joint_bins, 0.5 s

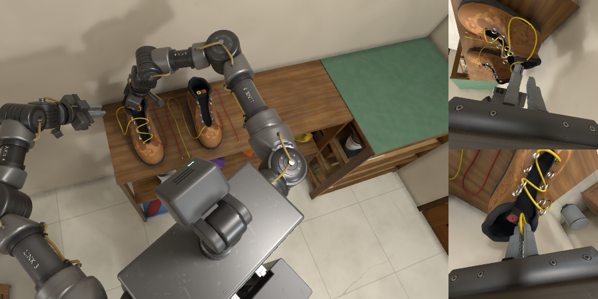R joints 97 24 -112 82 -54 0 116, 661 -170 202, 29 19 -94, -54 84 0, 4. L joints 86 10 -84 59 -53 20 43, 665 -48 279, 7 -72 -69, 97 -11 21, 14. Torso joints 839. Base. Camera 22 92 1196, 24 -36 -90, -69 -72 10

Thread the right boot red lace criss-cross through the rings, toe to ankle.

131 129 130 130 125 130 130 34 128 128 128 128 128 128 128 34 128 128 128 128
